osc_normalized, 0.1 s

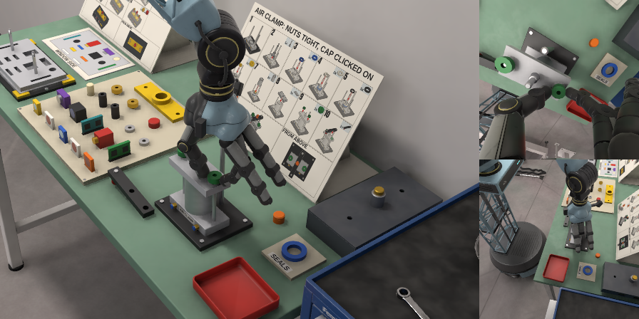R 624 -246 152, 0 0 -100, 45 -90 0, 23, tips 0 -25 175, 30 119 162, 0 21 177, -30 118 162. Base. Camera -7 -1116 981, 50 63 -60, 80 -60 4

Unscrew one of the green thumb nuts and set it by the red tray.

[0.002, -0.001, -0.001, 0.000, 0.000, -0.004, 0.91, 0.000, 0.011, -0.004, 0.000, -0.008, 0.007, 0.000, -0.012, -0.007, 0.000, -0.009, 0.007, 0.000, 0.000, 0.000]
